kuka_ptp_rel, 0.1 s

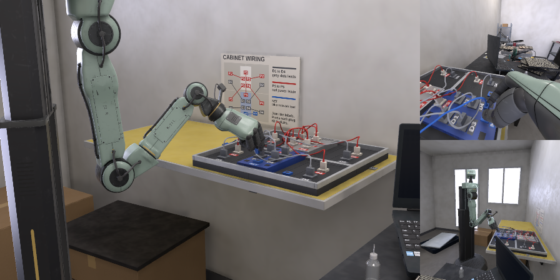R joints -16 -2 137 -22 -90 70, 553 78 103, 44 36 -82, 63 -77 0, 1, tips 20 42 149, 21 70 151, 8 54 76, -14 51 68. Torso joints 631. Base. Camera 161 -1481 531, 15 96 -24, 99 -16 -2

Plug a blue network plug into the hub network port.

PTP_REL {A1 -0.06, A2 -0.30, A3 -0.34, A4 -0.05, A5 0.60, A6 0.29}
GRIP(0.0)
